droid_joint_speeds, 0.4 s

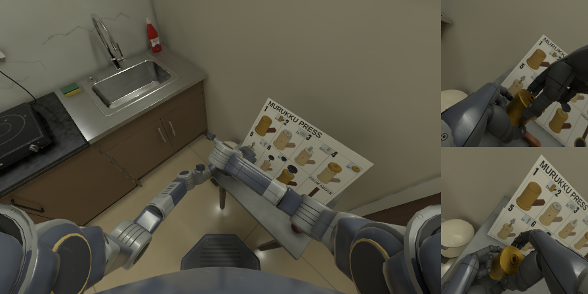R joints 10 25 -64 83 -14 -103 101, 451 -86 92, 1 0 -100, 60 -80 0, 62, tips 16 6 124, 24 83 125, 7 83 126, -10 43 56, -22 41 51. L joints 16 15 -46 44 126 -43 -49, 451 -79 47, -17 -95 -25, -99 17 0, 34, tips 15 -13 124, 15 -80 125, 6 -45 63, -10 -42 56, -22 -42 51. Torso joints 705. Base. Head 0 57. Camera 103 0 762, 54 0 -84, 0 -100 0

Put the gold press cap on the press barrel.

[0.29, -0.13, -0.19, 0.17, -0.11, 0.24, -0.42, 0.19, -0.001, -0.014, 0.000, 0.000, 0.027, 0.000, 0.000, 0.027, 0.001, 0.000, -0.003, 0.008, -0.001, -0.004, 0.008, 0.00, 0.00, 0.00, 0.00, 0.00, 0.00, 0.00, 0.81, 0.000, 0.000, 0.000, 0.000, 0.000, 0.000, 0.000, 0.000, 0.000, 0.000, 0.000, 0.000, 0.000, 0.000, 0.000, 0.000, 0.000, 0.000, 0.000, 0.00, 0.00]
